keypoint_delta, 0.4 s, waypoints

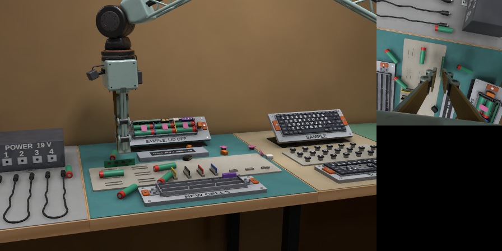R -184 349 1199, 2 100 -1, -31 1 95, 19. Base. Camera 421, 0 24 97, 100 0 0

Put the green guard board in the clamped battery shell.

R490510505493500506496499498 B500500500
